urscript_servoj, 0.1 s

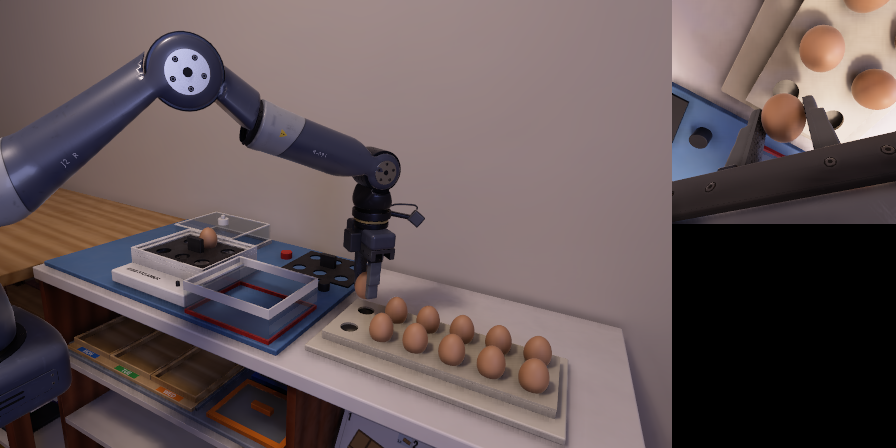R joints 38 62 47 0 71 2, 548 -379 77, 0 0 -100, -64 -77 0, 40. Torso joints 547. Base. Camera -143 -667 426, 85 44 -29, 47 -88 6
servoj([0.6601, 1.0847, 0.8142, -0.0016, 1.2420, 0.0323])
rq_move(163)
set_torso([0.547])
set_base([0.000, 0.000, 0.0000])

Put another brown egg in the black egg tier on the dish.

servoj([0.6202, 0.9681, 0.9275, -0.0017, 1.2478, 0.0716])
rq_move(176)
